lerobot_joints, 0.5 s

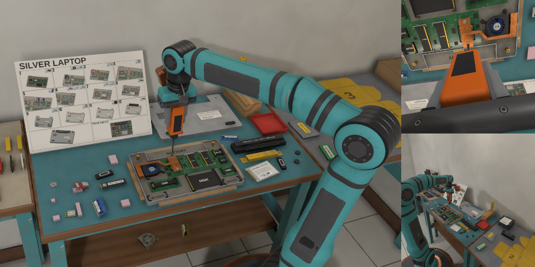R joints -22 -10 108 0 82 25, 516 179 179, 0 0 -100, 6 100 0, 42. Camera -431 733 994, 65 -45 -62, -50 -86 11
{"j1.pos": -21.6, "j2.pos": -10.3, "j3.pos": 108.1, "j4.pos": -0.1, "j5.pos": 82.1, "j6.pos": 25.1, "grip.pos": 38}

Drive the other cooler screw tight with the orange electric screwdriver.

{"j1.pos": -21.5, "j2.pos": -10.3, "j3.pos": 108.5, "j4.pos": 0.0, "j5.pos": 81.7, "j6.pos": 25.0, "grip.pos": 22}
